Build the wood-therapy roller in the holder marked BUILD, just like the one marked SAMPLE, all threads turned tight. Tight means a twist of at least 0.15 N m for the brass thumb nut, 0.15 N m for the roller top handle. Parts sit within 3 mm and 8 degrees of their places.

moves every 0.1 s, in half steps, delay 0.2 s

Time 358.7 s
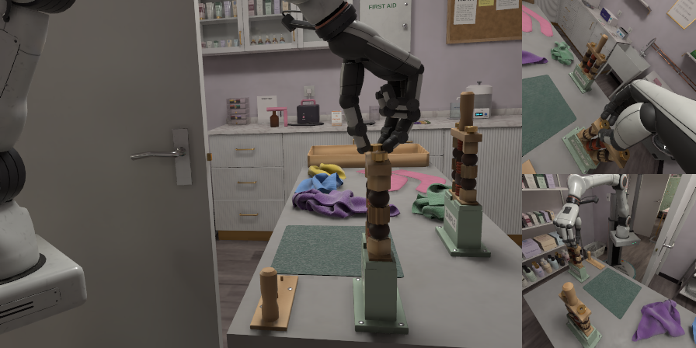C512 R548527434500600500597500524017t522544677i533584678m509581678r486557594l470555584e415457435

R496498500500506500500t502527491i498486495m499488494r500500496l501501496
R498498502500516500500r500500496
R498496502500524500500t503528490i498485494m499487494r500501496l500501497
R496496502498526500500t504531488i497484494m499486493r500501496l500501497
R496496500498526500500t505535486i496482493m499484492r500501496l500501497
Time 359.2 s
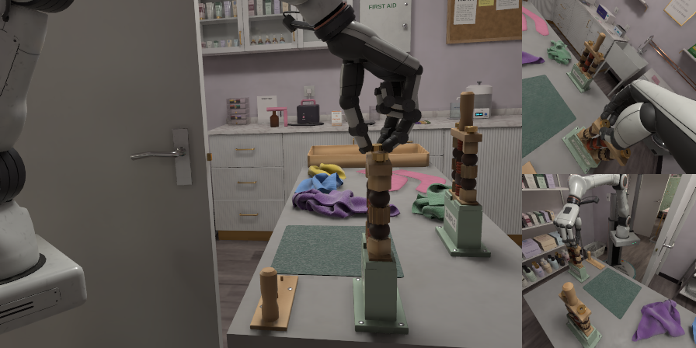C512 R548527434500600501599500513013t520547676i534583678m508581677r486557587l470557578e413456436

R496496500500528500500t506536485i496482493r499501496l500501497
R498496500500528498500t508535486i496481493m500484492r499501496l500501497
R498496500498528500500t509535486r499501497
R496496502498528500500t510531488i495483493m500485493r500502498l500501498
R496496500498528500500t511535486i495482493m500483492
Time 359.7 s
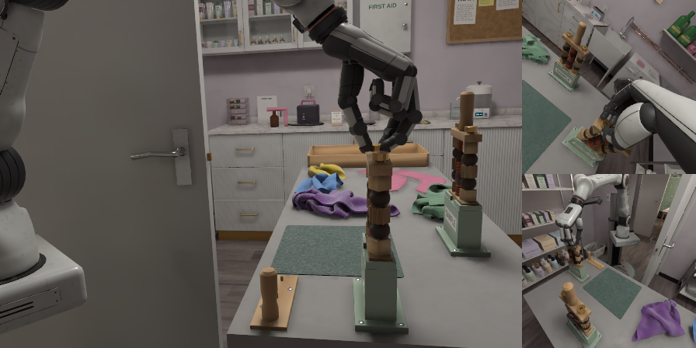C512 R548527434501600501599500490011t517549675i535582678m508580677r486558581l469559573e411455438

R496496500498528500500t513535486r500502499
R498496500498528500500m499482491
R498496500498524500500t514535486
R496496500500516502500
R496496500500512502500t517536486i494483493
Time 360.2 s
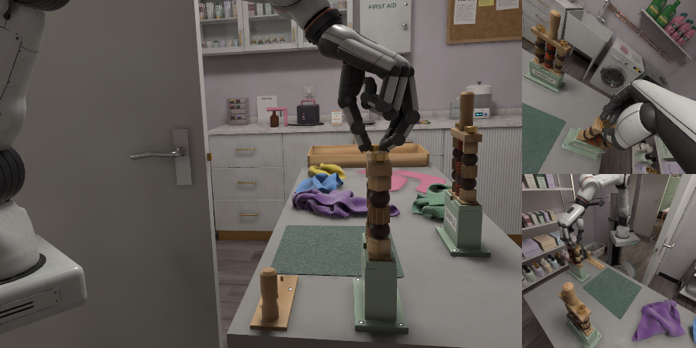C512 R548527435501600500594499465011t515549675i536580677m509582678r486561579l469559572e412455440

R498498500500496498500
Rt519536485
hold
hold
Rt520536485i496481492
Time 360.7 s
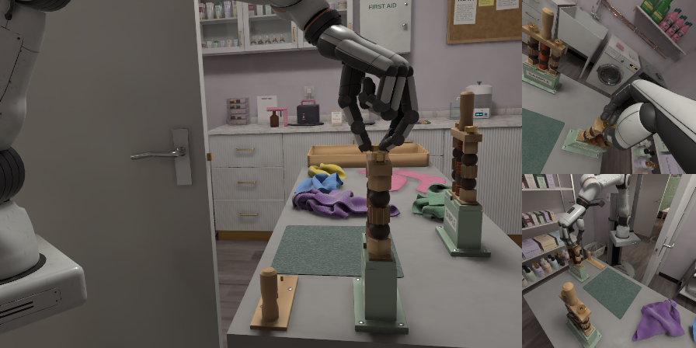C512 R548527435502600500593499464012t514548675i534581678m508582678r486561579l469559572e411455440

Rt511519495i498490497m500490496
Rt499500500i499500500m500499500
Rt500499500i499501500m500501500
Rt500499500i499502500m500501500
Rt501499500i500502500m500502500
Rt501498500i500502500m500503500
Rt504492500i500510499m500510499r500500504l501498505
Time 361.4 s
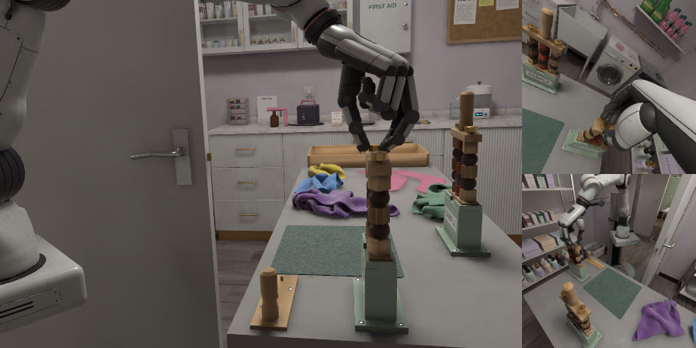C512 R548527435501600500593499463017t513546676i534584678m508584678r486561579l469559572e411455440

Rt506490500i500514499m500513499r500498505l500498505
Rt505493501i499511500m501510500r500497510l501497508
Rt504498501i499504501m501504501l500499505
R498488496500492500500r500500505l500500504
R496470492500478502500r500500503l501500502
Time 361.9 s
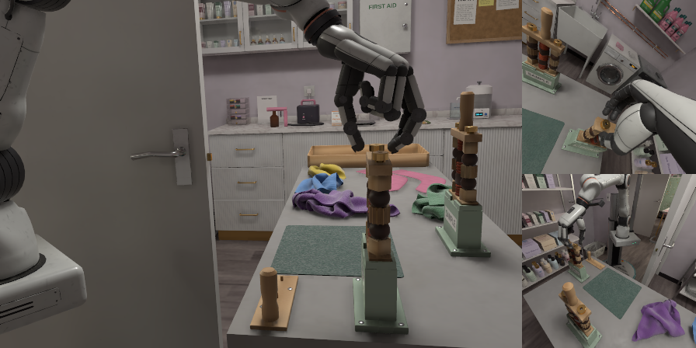C512 R548527435501600500593499463040t520536676i534597678m509597678r486558589l469556580e411455441

R495464480500466502500r500500503l501500502
R492476466500464500500l501500502
R491490454500464500500r500499502l500500502
R489496453502464500500
R489498453502464500500l501499501
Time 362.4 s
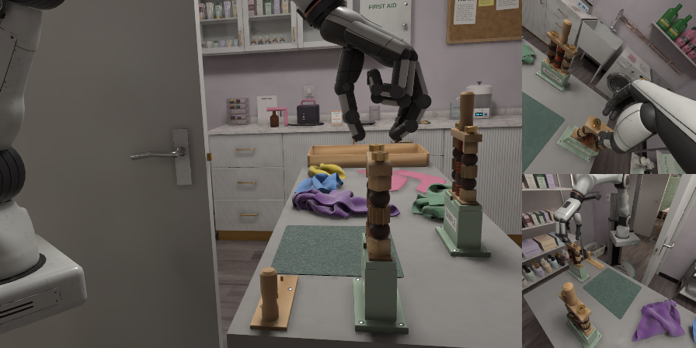C512 R547521428500600499600500491038t521537677i533596678m509596678r486557593l469556583e411455436

R491496450500464500500l501499501
R491502454500470500500
R492516460502478502500
R493522474502488502500
R495524488500496500500
